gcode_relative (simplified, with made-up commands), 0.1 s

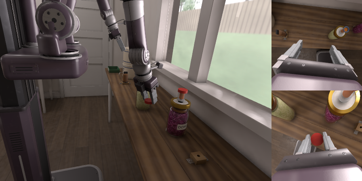R 413 -171 928, 38 20 -90, 47 -88 0, 42. L 386 274 1101, 46 -8 -89, -17 -98 0, 94. Base. Camera 123 -784 1219, 31 88 -35, 95 -31 7

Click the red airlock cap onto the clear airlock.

T1 G91 G1 X4.6 Y20.0 Z9.7 A-0.1 B0.5 C3.4 S32.0
T2 G91 G1 X0.0 Y0.3 Z-0.1
